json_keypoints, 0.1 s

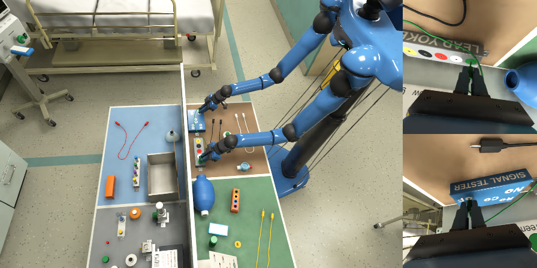R 667 -31 65, 64 12 -76, -17 99 1, 13. L 632 329 71, 63 12 -77, -18 98 0, 13. Base. Camera 634 1004 1338, 1 -56 -83, -100 -9 4
{"right": {"points": [590.3, -45.5, 156.1, 669.7, -47.3, 64.6, 664.0, -15.1, 64.9]}, "left": {"points": [556.2, 314.8, 163.0, 629.2, 344.8, 71.1, 635.0, 312.6, 71.1]}, "base": [0.0, 0.0, 0.000]}

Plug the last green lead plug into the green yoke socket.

{"right": {"points": [592.5, -45.0, 147.4, 668.9, -41.0, 54.4, 665.5, -21.3, 54.6]}, "left": {"points": [556.0, 313.9, 168.3, 629.3, 338.1, 75.9, 632.9, 318.0, 75.7]}}
